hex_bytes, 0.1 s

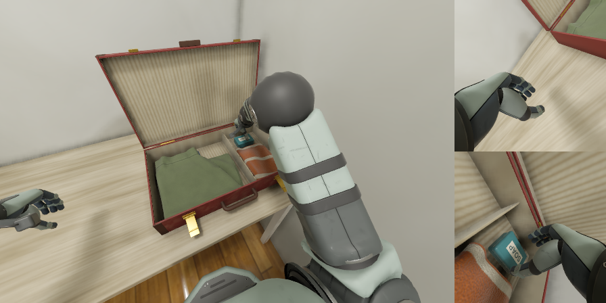R 74 454 559, 28 95 12, -41 0 91, 66, tips 13 0 105, 17 78 105, 4 78 105, -10 78 102. L -406 362 139, 0 100 0, 42 0 -91, 30, tips 13 -18 104, 18 -61 105, 3 -61 105, -11 -61 103. Base. Head -20 46. Camera 526, 0 72 70, 100 0 0

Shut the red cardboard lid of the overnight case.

8047E57567EA8218093008008008008008008008008008008008008008008008008008008009F6800800800800800800800800800800800800800800800800800
